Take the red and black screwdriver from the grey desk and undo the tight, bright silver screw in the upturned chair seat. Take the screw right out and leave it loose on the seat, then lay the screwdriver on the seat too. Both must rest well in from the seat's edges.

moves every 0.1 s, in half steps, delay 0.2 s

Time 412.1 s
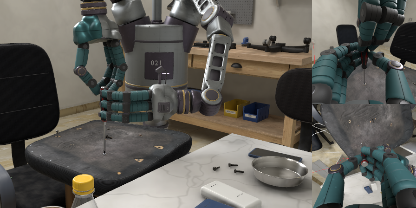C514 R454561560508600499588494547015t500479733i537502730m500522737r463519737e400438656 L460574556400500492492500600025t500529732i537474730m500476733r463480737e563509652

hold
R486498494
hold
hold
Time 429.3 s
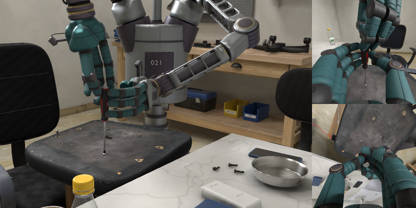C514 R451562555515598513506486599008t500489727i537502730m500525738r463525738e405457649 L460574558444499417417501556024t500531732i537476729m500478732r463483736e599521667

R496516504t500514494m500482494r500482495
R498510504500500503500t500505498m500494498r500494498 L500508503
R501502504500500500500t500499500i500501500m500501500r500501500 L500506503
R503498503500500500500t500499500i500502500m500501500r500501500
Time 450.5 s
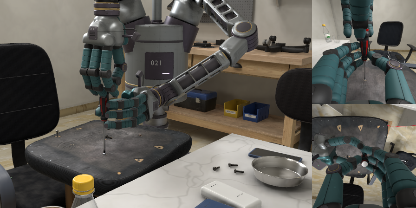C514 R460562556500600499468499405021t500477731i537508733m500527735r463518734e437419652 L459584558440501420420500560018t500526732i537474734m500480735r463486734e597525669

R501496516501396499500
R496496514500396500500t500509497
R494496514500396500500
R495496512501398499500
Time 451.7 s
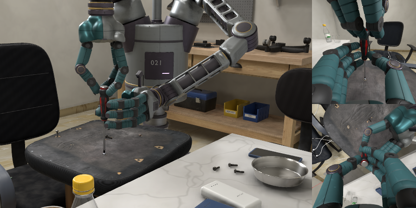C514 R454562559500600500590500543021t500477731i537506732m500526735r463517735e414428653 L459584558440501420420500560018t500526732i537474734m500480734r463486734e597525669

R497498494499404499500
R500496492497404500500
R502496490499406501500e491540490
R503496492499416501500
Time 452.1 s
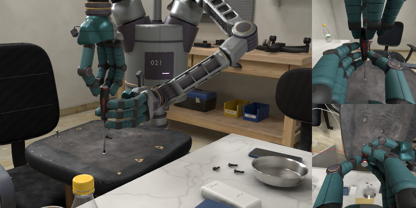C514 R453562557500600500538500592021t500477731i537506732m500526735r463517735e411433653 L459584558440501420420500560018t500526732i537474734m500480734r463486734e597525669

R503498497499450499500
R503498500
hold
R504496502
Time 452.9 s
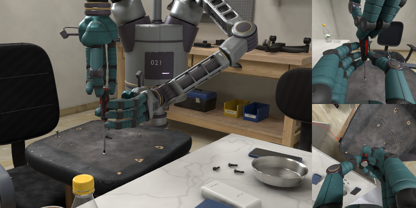C514 R453562556500600500502500600022t500476731i537506732m500527734r463518735e409437652 L459584558440501420420500560018t500526732i537474735m500479735r463486734e597525669

R502494514499580499500t500498500i500503500m500502500r500502500
R502492517500594500500t500498500i500503500m500502500r500502500
R505492514500596500500t500494500i500510501m500506500r500508500
R509494510501594499500t500491500i500519502m500509500r500512499
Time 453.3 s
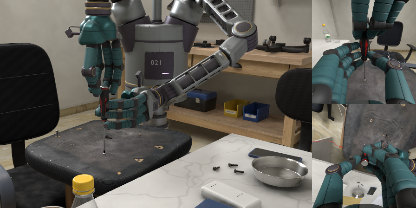C514 R453561558500600499550500587027t500474732i537509732m500529735r463521735e410431653 L459584559440501420420500560018t500525732i537474735m500479735r463486734e597525669

R509496510503596500500i500519502m500506500r500509499e524494494
R511496509503598500500m500501500e526496493
R511496509501598501500t500499500i500507501m500497500r500501500e532492493
R514494506500596500500t500501500m500495499
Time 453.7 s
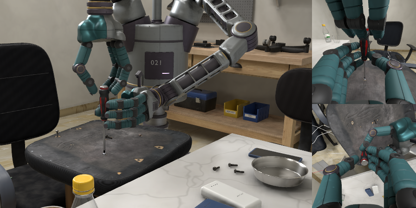C514 R455561560501600500596500529043t500466732i537528734m500536735r463531734e415426654 L459584559439501420420500561018t500526732i537474735m500479735r463486734e597525669

R514494504500596500500m500496500
R514494501501596499500
R514496498501598499500
R513496496503600500500
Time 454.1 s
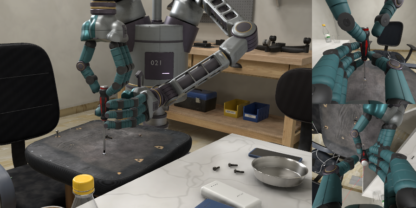C514 R457561560501600499590499456037t500466732i537531735m500532735r463531734e421422654 L459584559440501420420500560018t500526732i537474735m500479735r463486734e597525669

R512496495501600501500
R509496492500600500500
R507496493500602500500e533508489
R505494490500604500500
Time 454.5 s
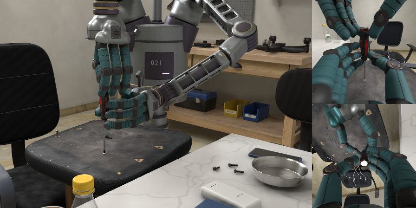C514 R460561558500600500524500403037t500466732i537531735m500531735r463531734e430420652 L459584559440501420420500560018t500526732i537474735m500479735r463486734e597525668

R501494489500606500500
R501494489500606500500
R496496490499606501500
R493496493499606501500
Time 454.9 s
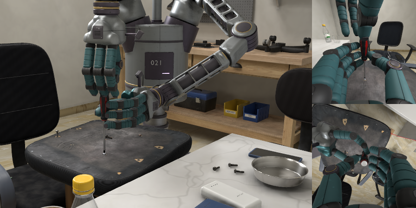C514 R460561555500600501454501411037t500466732i537531735m500531735r463531734e438420651 L459584558440501420420500560018t500526732i537474735m500479735r463486734e597525669

R492496494497606500500
R490496495497606500500
R490496498500606500500
R489496499500606500500e527510494
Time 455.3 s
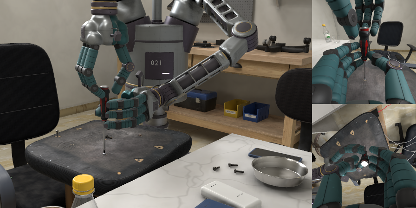C514 R458561553501600500403501474037t500466732i537531735m500531735r463531734e445419651 L459584559440501420420500560018t500526732i537474735m500479735r463486734e597525669

R489496502499604501500e526506496
R487496506500606503500
R490496509499606501500
R491496511499606501500
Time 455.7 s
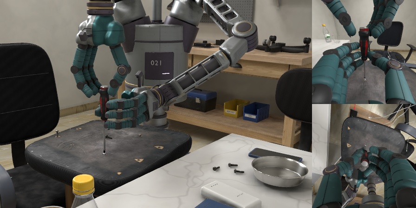C514 R455561553501600500415501553037t500466732i537531735m500531735r463531734e451418651 L459584558440501420420500560018t500526732i537474735m500479735r463486734e597525669

R492496512501606501500
R495496512501588501500 Li500503499m500502500
R498498507500546503500
hold
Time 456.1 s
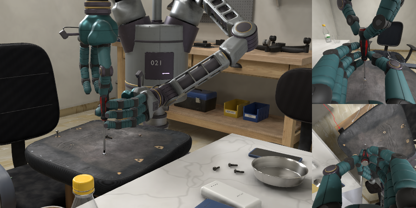C514 R453561555501600500477500597037t500466732i537531735m500531735r463531734e459416652 L459584559440501420420500560018t500525732i537474735m500479735r463486734e597525668

R501494501
hold
hold
R500496503500500500500
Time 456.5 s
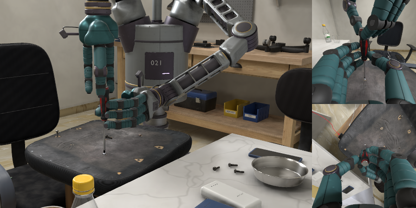C514 R453561555500600500482500598037t500466732i537531735m500531735r463531734e460416652 L459584559440501420420500561018t500525732i537474735m500479735r463486734e597525668

R503496503
hold
R503494503
hold
hold
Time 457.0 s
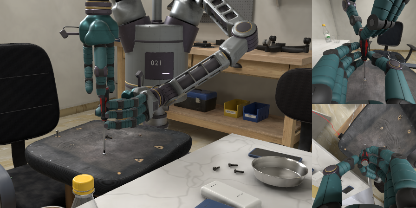C514 R453561555500600500482500598037t500466732i537531735m500531735r463531734e460416652 L459584559439501420420500561018t500525732i537474735m500479735r463486734e597525668

Rt500501500i500498500m500498500r500499500
Rt500504500i500495500m500495500r500496500
Ri500495500m500495500
Rt500504500i500495500m500494500r500496500
Rt500504500i500495500m500500499r500496500
Rt500504500i500495500r500496500
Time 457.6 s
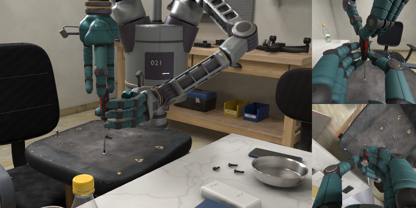C514 R453561555500600500482500598030t500470732i537527735m500528735r463528734e460416652 L459584558440501420420500560018t500525732i537474735m500479735r463486734e597525668

Rt500504500i500495500r500496500
Rt500504500i500495500r500496500
Rt500504500i500495500r500496500
Rt500504500i500495500m500500501r500496500
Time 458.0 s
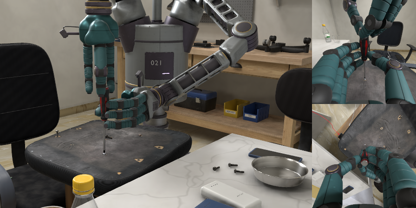C514 R453561555500600500482500598027t500474731i537521735m500529734r463523734e460416652 L459584559440501420420500561018t500525732i537474735m500479735r463486734e597525668

Rt500499500i500495500r500496500
Ri500495500r500501500
Ri500495500m500499499r500501500
Ri500494500m500500499r500501500
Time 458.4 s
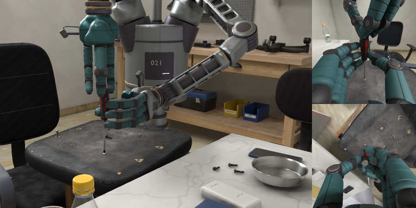C514 R453561555500600500482500598027t500474732i537514735m500530735r463520735e460416652 L459584559439501420420500561018t500525732i537474735m500479735r463486734e597525668

Rt500504499i500499499m500496499r500497499
Rt500508497i500498498m500494498r500495498
Rt500506498i500501499m500495499r500496499
R500498503t500506498i500500499
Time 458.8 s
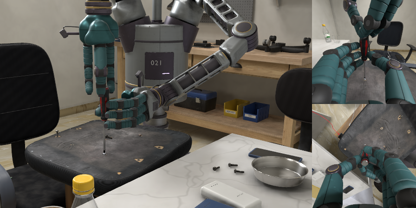C514 R453561555500600500482500598025t500476731i537510734m500529735r463520734e460416652 L459584559439501420420500561018t500525732i537474735m500479735r463486734e597525668

R501502501500496500500t500506498m500495499r500496499
R504502499500462500500t500507498i500499500
R506502495500420500500t500508498i500499500m500494499
R507500493500396500500t500509497i500498499m500493498r500495498
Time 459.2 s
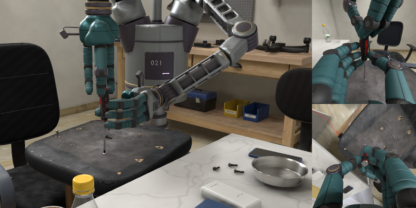C514 R454561555500600500471500596023t500477731i537510733m500528734r463519734e459417652 L459584559440501420420500560018t500526732i537474734m500479735r463486734e597525668

R510500494500390500500t500509497i500498499m500492498
R513500496497390500500i500498499r500494498e459516491
R516500499499390499500
R514500504499390499500
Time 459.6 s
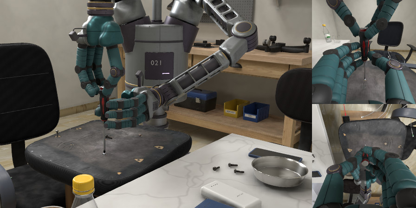C514 R456561553499600500407499536022t500478731i537508732m500529735r463519734e452418651 L459584558440501420420500560019t500526732i537474734m500479735r463486734e597525669

R515500505499390499500
R515500508499392499500
R512500511500392497500
R513500515500390497500m500491497
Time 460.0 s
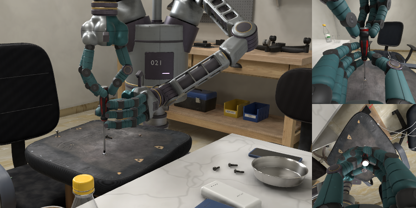C514 R458561553499600500407499464022t500478731i537508732m500529735r463519734e445419651 L459584559440501420420500560018t500526732i537474734m500479735r463486734e597525669

R510500515499390499500
R508500517500392500500
R508500517501392499500e458520498
R503500516501390499500 L496494501
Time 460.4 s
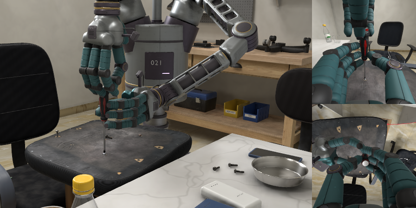C514 R460561556499600500463499407022t500479731i537508732m500529735r463519734e438418652 L460584559440500420420500560018t500526732i537474734m500479735r463486734e597525669

R498500515501392499500
R499500517500394497500
R498500515500396497500
R492500512501396499500
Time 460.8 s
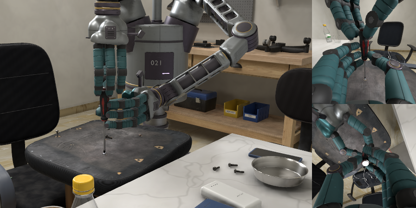C514 R459561559499600499543500410022t500479731i537508732m500529735r463519734e429420653 L460584558440501420420500560018t500526732i537473734m500479735r463486734e597525669

R492500509501398499500 Li500504499m500503499r500501500
R493500507500398500500
R491500505500400500500e463534495
R493500504501400499500
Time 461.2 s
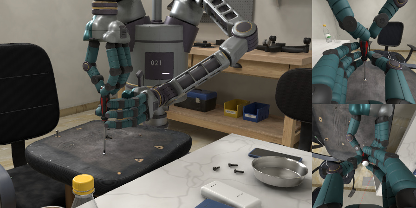C514 R457561560500600500594500466022t500479731i537508732m500529735r463519734e421422654 L459584558440501420420500560018t500526732i537473734m500479735r463485735e597525669

R489500499500400500500
R492500497499402499500
R495500497499404499500
R493500493500404500500
